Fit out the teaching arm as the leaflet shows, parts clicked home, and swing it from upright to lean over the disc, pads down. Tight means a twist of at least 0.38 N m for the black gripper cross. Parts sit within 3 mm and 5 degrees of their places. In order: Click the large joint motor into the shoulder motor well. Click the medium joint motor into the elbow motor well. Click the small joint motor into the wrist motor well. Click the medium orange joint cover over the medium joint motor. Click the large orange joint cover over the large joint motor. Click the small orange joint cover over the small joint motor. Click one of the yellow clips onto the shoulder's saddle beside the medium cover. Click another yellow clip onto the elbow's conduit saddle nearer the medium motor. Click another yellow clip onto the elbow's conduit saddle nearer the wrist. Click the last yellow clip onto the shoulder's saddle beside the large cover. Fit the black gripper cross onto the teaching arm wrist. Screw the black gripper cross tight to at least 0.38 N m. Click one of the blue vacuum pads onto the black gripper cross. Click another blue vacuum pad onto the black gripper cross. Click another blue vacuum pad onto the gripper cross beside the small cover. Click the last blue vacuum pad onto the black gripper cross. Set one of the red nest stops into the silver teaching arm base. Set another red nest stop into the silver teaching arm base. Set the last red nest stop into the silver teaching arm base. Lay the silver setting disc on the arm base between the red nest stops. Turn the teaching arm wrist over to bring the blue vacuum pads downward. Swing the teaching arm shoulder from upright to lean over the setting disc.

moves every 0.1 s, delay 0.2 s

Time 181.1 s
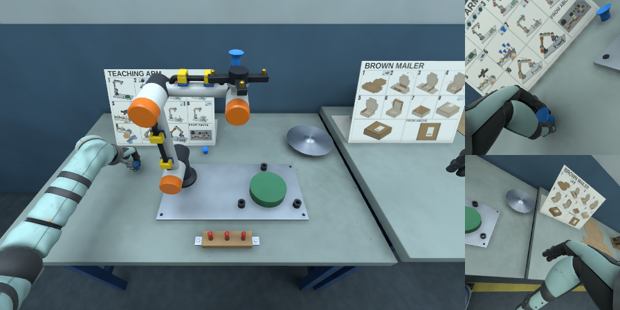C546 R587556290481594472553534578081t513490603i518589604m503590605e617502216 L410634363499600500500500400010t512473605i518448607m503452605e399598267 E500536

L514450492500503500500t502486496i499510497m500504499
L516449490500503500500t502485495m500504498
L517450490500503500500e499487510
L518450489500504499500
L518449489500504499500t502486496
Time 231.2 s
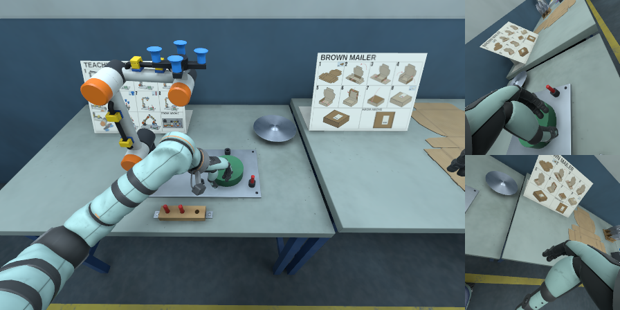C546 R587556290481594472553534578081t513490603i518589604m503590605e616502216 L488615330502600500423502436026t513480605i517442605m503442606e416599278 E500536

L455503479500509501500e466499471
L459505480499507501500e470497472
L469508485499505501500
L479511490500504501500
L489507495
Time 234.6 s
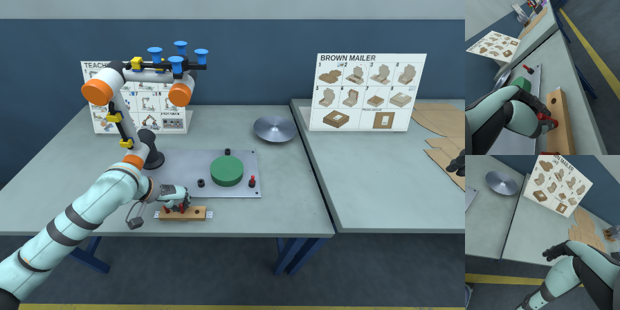C546 R587556290481594472553534578081t513490603i518589604m503590605e616502217 L462627317500600501413500451004t513469604i518451605m503453606e394603255 E500536

L506484514500495500500
L510489524500491500500
L513493532500488500500
L515496537500486500500
L515499536501486500500e528502522
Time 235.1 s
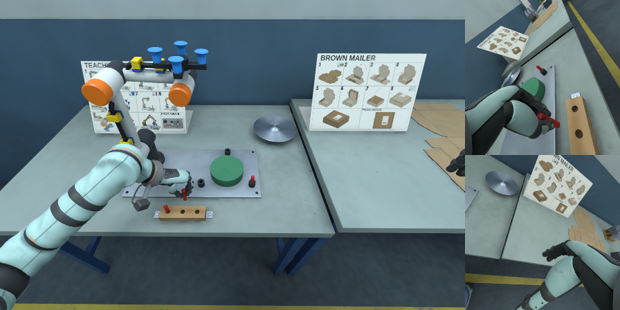C546 R587556290481594472553534578081t513490603i518589604m503590605e617502217 L465619326500600500419500442004t513469604i517451605m503453606e396598263 E500536

L514501533501487500500
L510505525501490500500
L507508516501493500500
L503505507
L500501501
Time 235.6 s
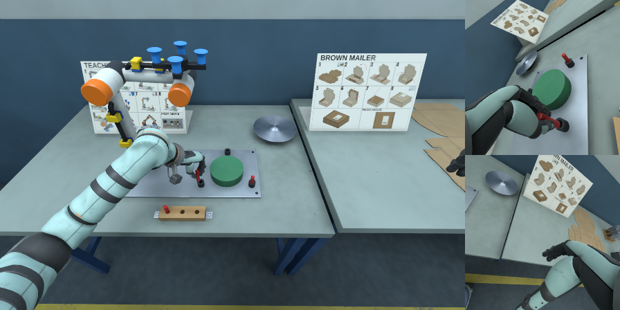C546 R587556290481594472553534578081t513490603i518589604m503590605e616502216 L472621343499600499433499425004t513469604i517451605m503453606e408598274 E500536

hold
hold
L498503499502499497500
L497507498504499495500
L497509498503500496500
L499511499
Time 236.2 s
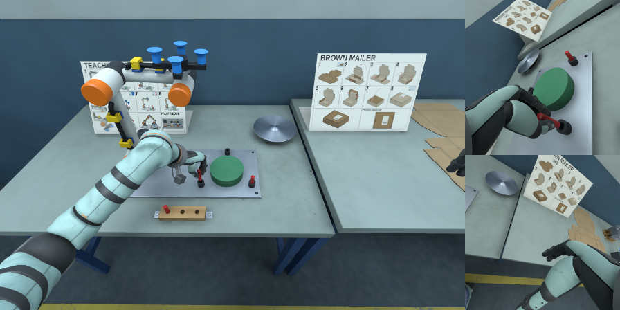C546 R587556290481594472553534578081t513490603i518589604m503590605e616502216 L472623345501600501435502424004t513469604i517451605m503453606e410600274 E500536

L500511499
L500510499
L499506499
L499501499
Lt500493498
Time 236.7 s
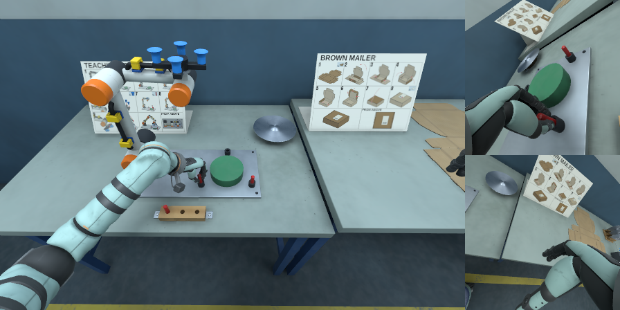C546 R587556290481594472553534578081t513490603i518589604m503590605e616502216 L472629344505600504435506424004t513469604i517451605m503453606e410603270 E500536

Lt500492498m500504498
Lt500494498i500505498m500503498
Lt500498499i500502499m500501499
L499499500t500501500i500499500m500499500
L499498500t500501500i500498500m500498500
L499497499t500502500i500498500m500498500
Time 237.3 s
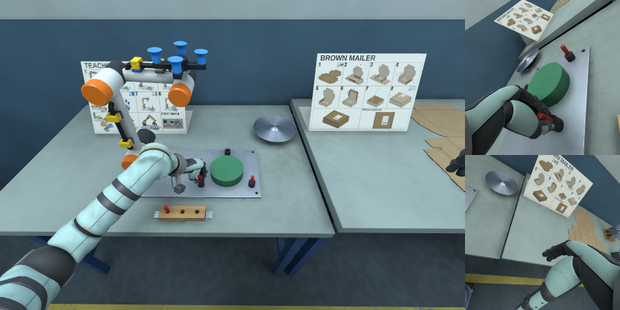C546 R587556290481594472553534578081t513490603i518589604m503590605e616502217 L472629345505600504435506424005t513470604i518451605m503454605e410603270 E500536

L499495499t500502500i500498500m500497500
L499493499t500505500i500495500m500493500
L500487499t500507500i500493500m500490500
L500481498
L497479496t499504500i500497500
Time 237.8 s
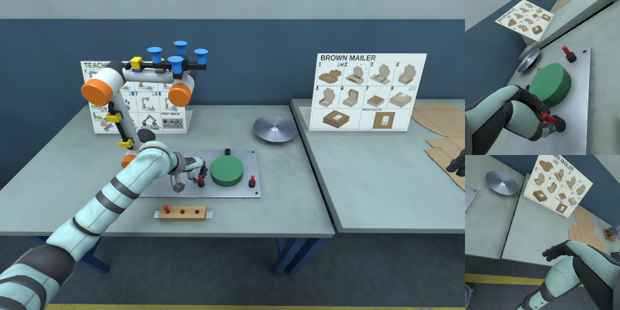C546 R587556290481594472553534578081t513490603i518589604m503590605e616502216 L472627345505600504435506424015t513474604i518446605m503448605e410603270 E500536

L493481493
L486485483499500501500
L479489473t500501500e479500484
L473494466499500501500
L470497463499500502500
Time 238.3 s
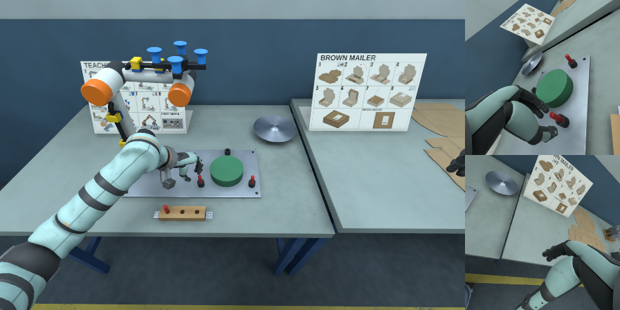C546 R587556290481594472553534578081t513490603i518589604m503590605e616502216 L467618339504600503435505424025t513479604i518442605m503441605e404599270 E500536

L471499464498500502500
L474502467498500502500
L480506475
L486509483499500501500
L492506491e497503489
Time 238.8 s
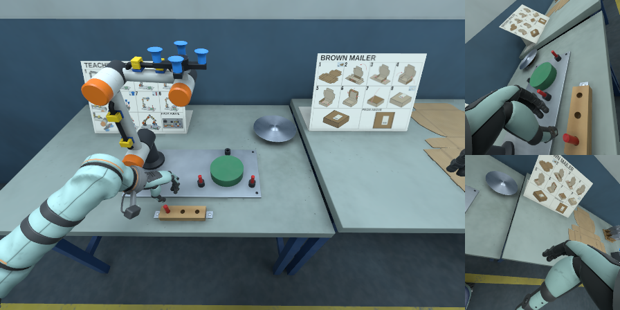C546 R587556290481594472553534578081t513490603i518589604m503590605e617502217 L453618321501600502436502424025t513480604i518442605m503441605e389598255 E500536

Le501502497
hold
hold
L500508499499500501500
L501517499
L501519499
